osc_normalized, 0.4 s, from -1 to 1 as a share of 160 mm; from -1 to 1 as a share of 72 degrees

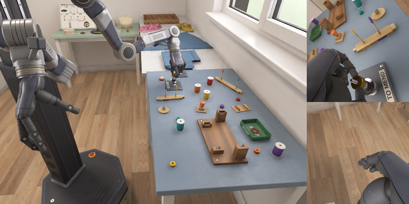R 347 -274 255, 52 20 -83, -15 -94 -32, 96, tips 15 -12 123, 21 106 124, 4 106 125, -13 107 122, -28 104 102. L 416 455 60, 0 0 -100, -63 78 0, 11, tips 17 -29 107, 17 -64 108, 6 -45 63, -10 -42 56, -22 -42 51. Base. Camera 713 -522 591, -33 75 -57, 92 40 -1

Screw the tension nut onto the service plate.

[0.000, 0.000, 0.000, 0.000, 0.000, 0.000, -1.00, 0.000, 0.000, 0.000, 0.000, 0.000, 0.000, 0.000, 0.000, 0.000, 0.000, 0.000, 0.000, 0.000, 0.000, 0.000, -0.002, -0.007, -0.001, 0.000, 0.001, -0.403, 1.00, 0.000, 0.000, 0.000, 0.006, 0.001, -0.006, 0.000, 0.000, 0.000, 0.001, -0.005, -0.006, 0.000, 0.000, 0.000, 0.000, 0.000, 0.000]
